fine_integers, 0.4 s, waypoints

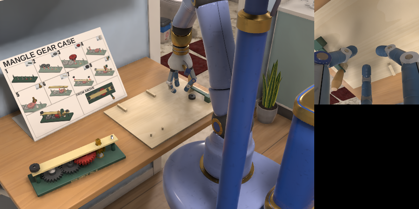R 439 -171 98, 0 2 -100, 85 53 1, 37, tips 0 -27 146, 23 14 146, -23 13 147. Base. Camera -393 658 843, 62 -53 -58, -66 -75 -1
43873,-17083,9809,-15139,-27426,-245,3744,0,-2690,14638,2305,1353,14622,-2309,1309,14669,0,0,0

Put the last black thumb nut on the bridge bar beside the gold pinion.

43885,-24487,9474,-13559,-28343,-147,3801,0,-2714,14646,2330,1376,14632,-2341,1320,14679,-2,-3,0
